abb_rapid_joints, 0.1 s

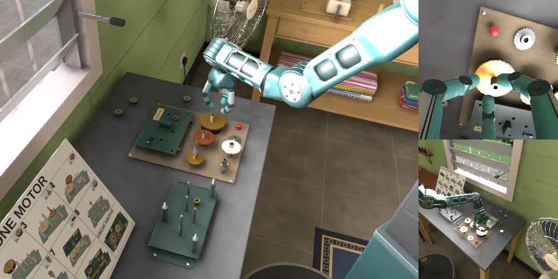R joints -13 27 61 -40 -77 -98, 564 41 88, 2 1 -100, -47 88 -1, 29, tips 0 -23 152, 20 11 153, -20 12 152. Torso joints 811. Base. Camera -209 658 892, 57 -44 -70, -53 -84 9
MoveAbsJ [-13.2,26.7,60.7,-39.8,-77.2,-98.2], vmax, fine, tool0;
g_MoveTo 29.4;
Set_thumb [0.0,-23.0,152.2];
Set_index [19.9,11.5,152.8];
Set_middle [-20.0,11.6,152.4];
Set_torso [811.1];
Set_base [0.0,0.0,0.0];

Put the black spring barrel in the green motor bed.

MoveAbsJ [-15.8,26.9,60.4,-39.9,-77.2,-98.1], vmax, fine, tool0;
g_MoveTo 29.7;
Set_thumb [0.0,-23.2,152.6];
Set_index [19.7,11.4,152.3];
Set_middle [-19.8,11.7,152.2];
Set_base [0.0,0.0,-1.9];
